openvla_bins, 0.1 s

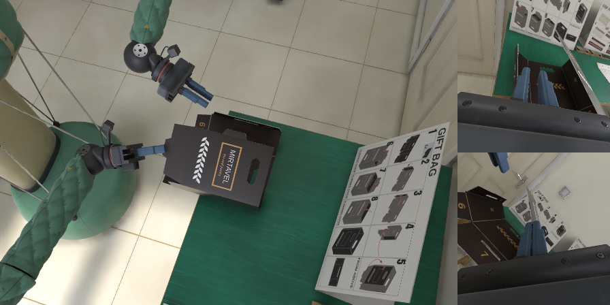R -177 -10 1166, 97 -14 -20, -19 8 -98, 1. L -61 -142 1184, 84 54 6, -46 76 -45, 16. Base. Camera 1969, -4 -40 -91

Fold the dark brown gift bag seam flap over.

128 128 128 128 128 128 0 135 134 118 112 109 143 27 128 128 128
